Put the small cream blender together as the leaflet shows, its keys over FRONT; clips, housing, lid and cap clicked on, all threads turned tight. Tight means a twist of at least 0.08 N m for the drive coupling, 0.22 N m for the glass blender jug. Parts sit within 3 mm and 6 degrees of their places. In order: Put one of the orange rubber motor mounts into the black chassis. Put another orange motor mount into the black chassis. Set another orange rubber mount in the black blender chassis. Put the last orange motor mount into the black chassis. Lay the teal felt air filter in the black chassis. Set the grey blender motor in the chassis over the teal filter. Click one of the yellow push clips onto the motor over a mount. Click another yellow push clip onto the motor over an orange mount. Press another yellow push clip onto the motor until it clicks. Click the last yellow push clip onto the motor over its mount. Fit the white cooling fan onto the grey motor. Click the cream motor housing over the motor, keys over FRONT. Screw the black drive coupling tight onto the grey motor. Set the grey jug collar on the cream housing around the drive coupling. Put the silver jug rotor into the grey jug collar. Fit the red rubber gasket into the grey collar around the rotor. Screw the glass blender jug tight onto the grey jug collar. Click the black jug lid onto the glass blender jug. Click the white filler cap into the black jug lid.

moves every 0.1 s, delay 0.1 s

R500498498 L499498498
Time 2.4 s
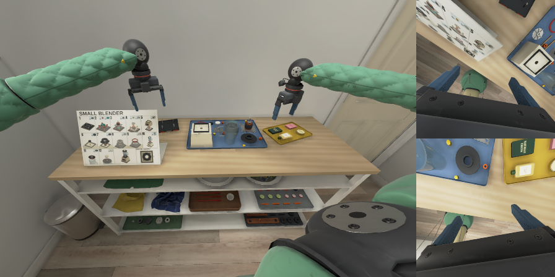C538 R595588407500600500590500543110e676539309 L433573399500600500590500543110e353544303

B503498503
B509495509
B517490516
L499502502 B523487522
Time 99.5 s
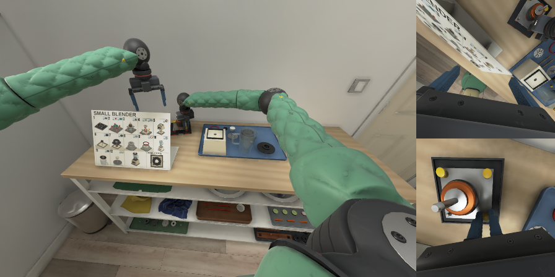C538 R460640459494599513591500541015e571560388 L434572398500600500590500543110e355543302

R501501498500500500510
R501501498500500500507
hold
hold
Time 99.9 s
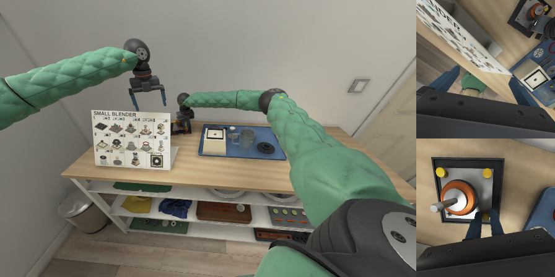C538 R460640459494599513591500541025e571560388 L434572398500600500590500543110e355543303

R500497499500500499500
R500493498497500498500
R500489496493500497500
R500487496492500496500
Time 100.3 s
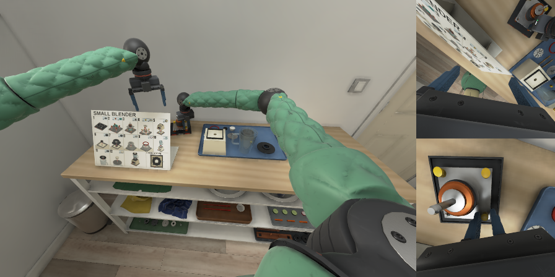C538 R460639459496599510591500541022e570560388 L434572398500600500590500543110e355543302

R500487496492500496500
R500491497495500498500
hold
hold
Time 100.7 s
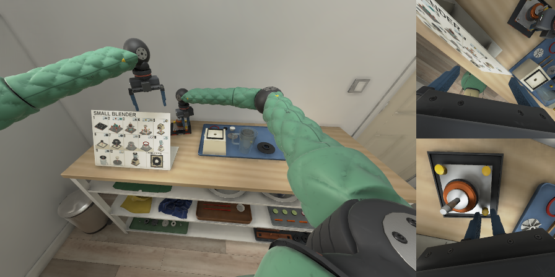C538 R460636458500600500591500541022e566559389 L434572398500600500590500543110e355543302

R500497499500500500485
hold
hold
hold
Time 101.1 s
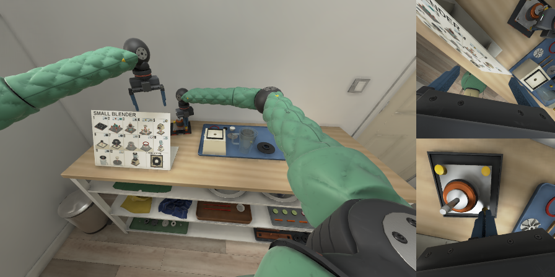C538 R460635458500600500591500542003e566559389 L434572398500600500590500543110e355543302

R499499498
R500504498
R500510498
R500513499
R499514499
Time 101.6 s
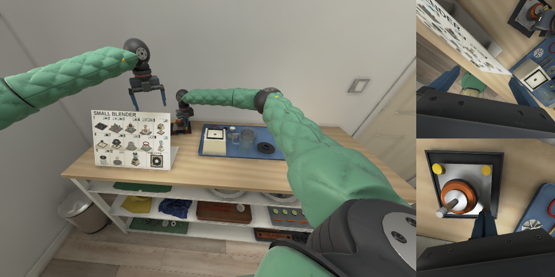C538 R460637458500600500591500541003e566560389 L434572398500600500590500543110e355543302

R500515499
hold
hold
hold
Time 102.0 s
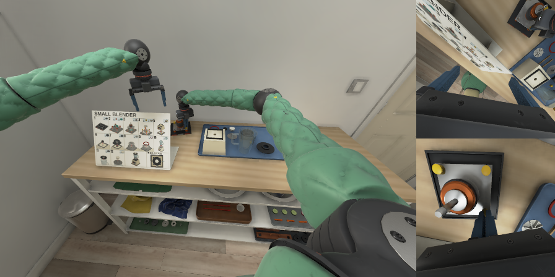C538 R460638460499600500591500541003e565561390 L434572399500600500590500543110e355543304

R500503499
R501489498
R505467497500500499500
R513448493500501499527
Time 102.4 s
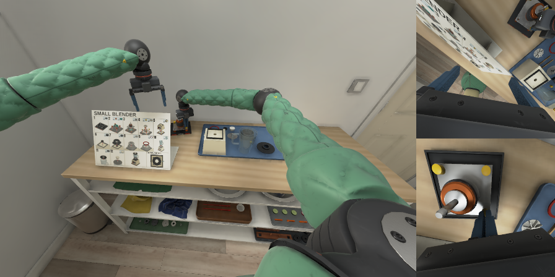C538 R460637459500600500591500542003e565560389 L434573399500600500590500543110e355543303

R530449487498502499500
R548467482496502499500e533488495
R559484481495502498500
R561495482495503498500
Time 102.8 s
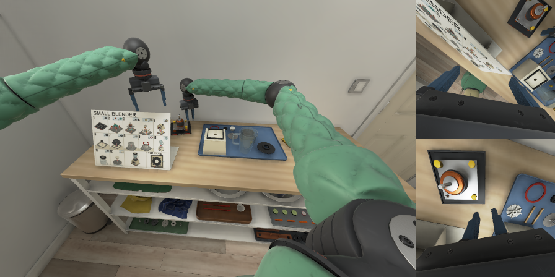C538 R473619454501600497592500540030e579551387 L434572398500600500590500543110e355543302

R562501482494503497500
R561500481494503497500
R562499480494503498500
R563498479494503498500
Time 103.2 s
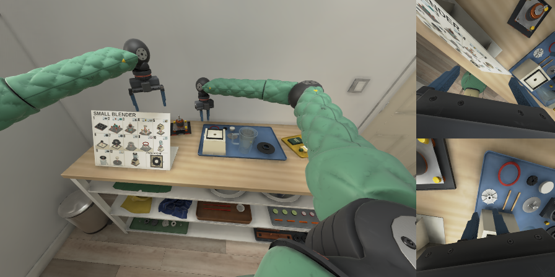C538 R498619447504599490593500536030e600551381 L434573398500600500590500543110e354543302

R563498479494503498500e538501482
R561499479494502498500
R562498481494503498500
R562498481494503497500
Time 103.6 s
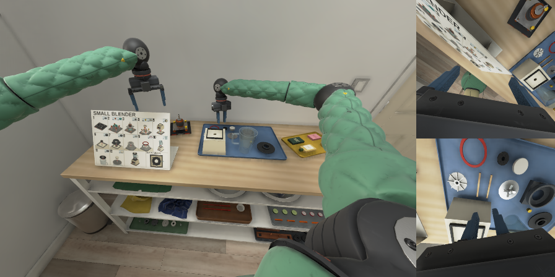C538 R524618439506598482595500532030e621550371 L434572398500600500590500543110e354543302

R562498480494503497500
R560499480494502498500
R559503481494502498500e528502477
R557510482495503498500
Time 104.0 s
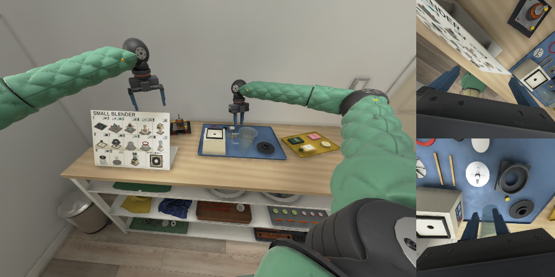C538 R550618432508596473596500528030e638552359 L433572398500600500590500543110e354543302

R544526485496502499500
R527541490497501499500
R513541495
R503530498
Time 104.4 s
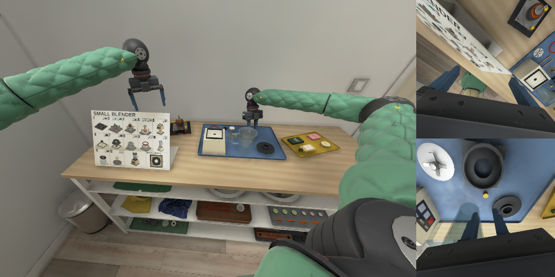C538 R569629426508594467597500525030e648556351 L433572398500600500590500543110e353543303

R499515499
hold
R500498498
hold
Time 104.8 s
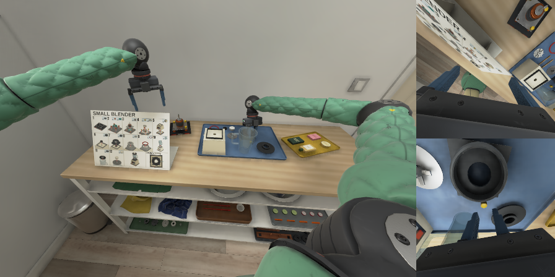C538 R570638426509594467597500525030e648558350 L433572398500600500590500543110e354543302

hold
R499498499
R498498499
R497497499
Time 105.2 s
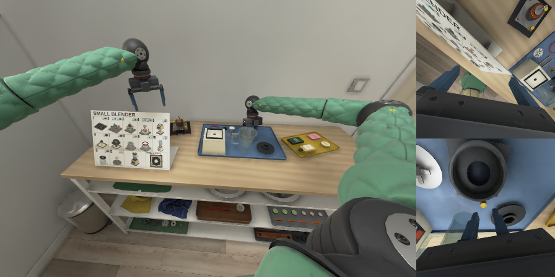C538 R570638426509594467597500525030e648558351 L433572398500600500590500543110e353543302

hold
hold
hold
R500508498
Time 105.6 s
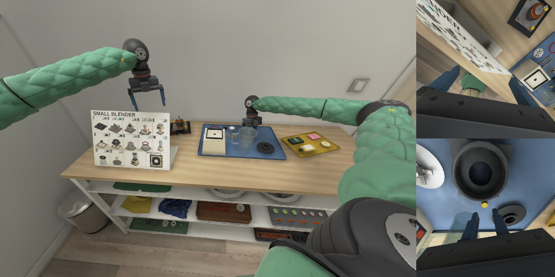C538 R570637426509594467597500525030e648558351 L433572398500600500590500543110e354543302

R500518498
R499522498e490506509
R499517499e489503511
R500509499
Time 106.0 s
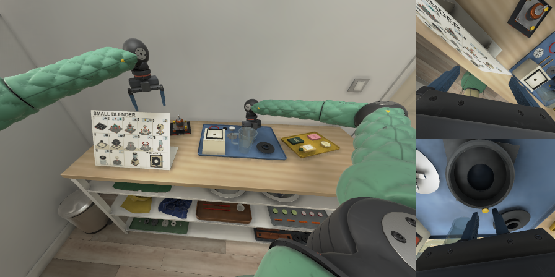C538 R569644426509594467597500525030e647560352 L433573398500600500590500543110e354543302

hold
hold
hold
R500499498500500500479
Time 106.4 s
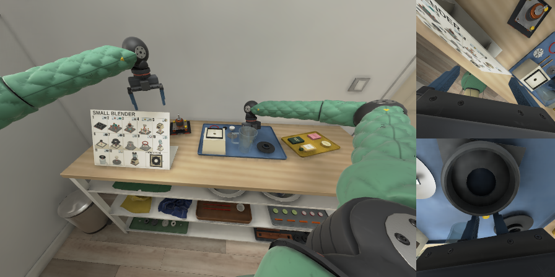C538 R570646426509594467597500525030e647558352 L433571398500600500590500543110e354543302

hold
R499498499
hold
hold
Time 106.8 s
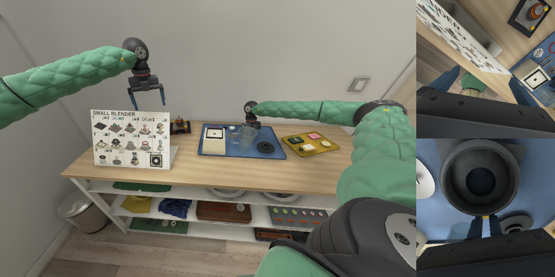C538 R570646426509594467597500525015e646558352 L433571398500600500590500543110e354543302

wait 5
R500498498
R501498498
hold
hold
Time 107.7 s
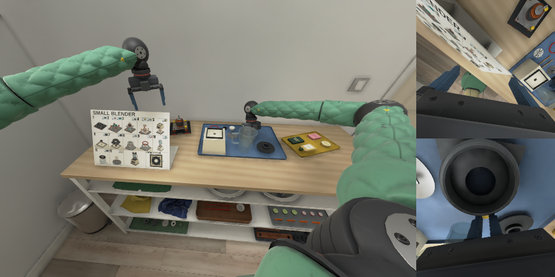C538 R570646426509594467597500525015e647558352 L433571398500600500590500543110e354543302

hold
R499486499
R497473499500502500500
R488459502500507500500
R476453506500513500500
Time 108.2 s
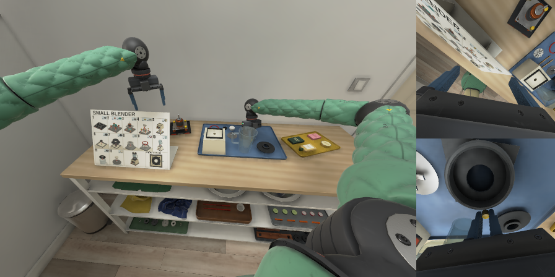C538 R569641426508594467597500524015e647557351 L433571398500600500590500543110e354543302

R458460512500523500500
R444474516500531500500e468494529 Le506503505
R436485519500535500500e463496531
R435489520501537500500e463498529
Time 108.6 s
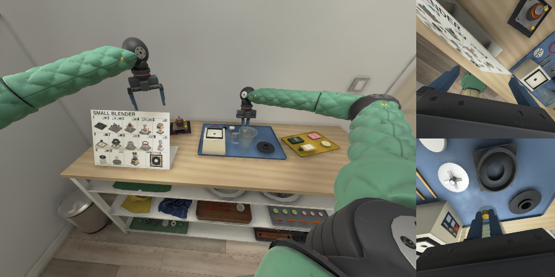C538 R553625431498594466600500494015e641554358 L433571398500600500590500543110e353543303

R436491519501537501500e464500527
R437492519501537501500e463500526 Le505502504
R436492520501537501500
R437491520501536500500
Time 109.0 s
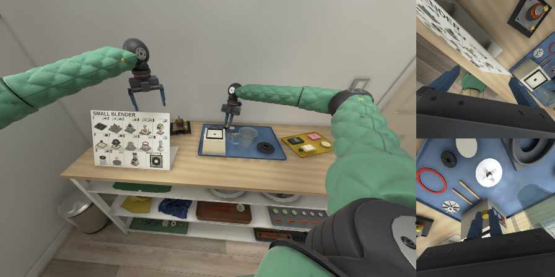C538 R527623439481594472582500443015e628553367 L433572398500600500590500543110e354542302

R435490521501537500500
R437492520501537500500e458497522
R437492518501537501500e456494521 Le506508507
R437491517501537501500e451493522
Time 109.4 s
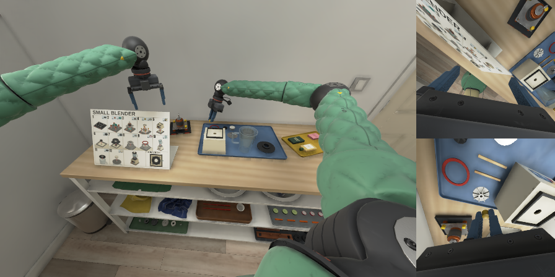C538 R500619448470594485542499409015e614550375 L433571398500600500590500543110e354541302

R438492515501536500500e449493520
R436491513501537500500e445490519
R437491509501537500500
R438492504501536500500
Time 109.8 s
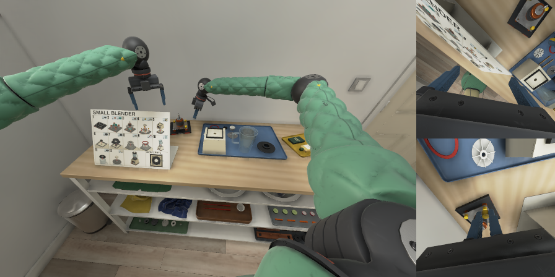C538 R473616455466594503489499401015e596544382 L434571398500600500590500543110e354543302

R438495498501535500500
R441504493501533500500
R453521493501527500500e441502509
R469538494501518500500
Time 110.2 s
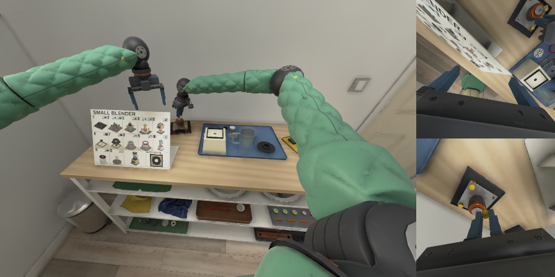C538 R447615456472594519442500419015e574538387 L434571398500600500590500543110e355543302

R486540497501509500500
R496532498
R501516499
hold
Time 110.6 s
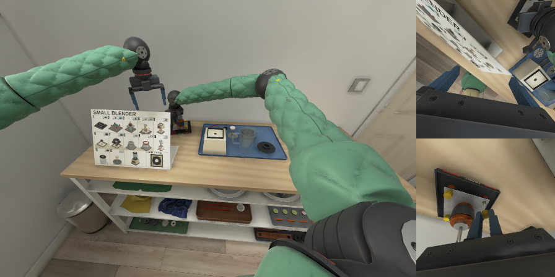C538 R439631455476594525429500430015e564543388 L434572398500600500590500543110e356543303

R500497498500500500500
R499497498
hold
hold
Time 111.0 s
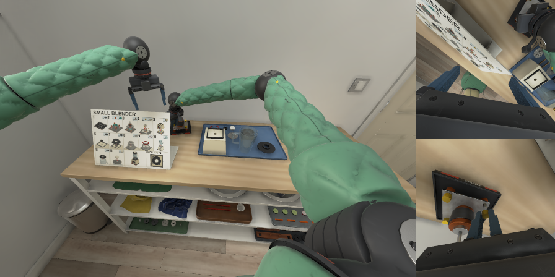C538 R439632455476594525429500430015e563544388 L434571398500600500590500543110e355543302

R500499499
hold
hold
R500498498
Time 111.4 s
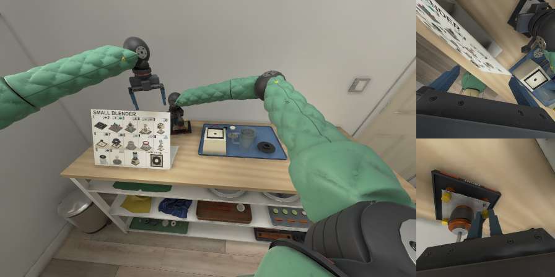C538 R439633455476594524429500430015e563544388 L434571398500600500590500543110e355543302

hold
hold
R500503499
R500507499
R500508498
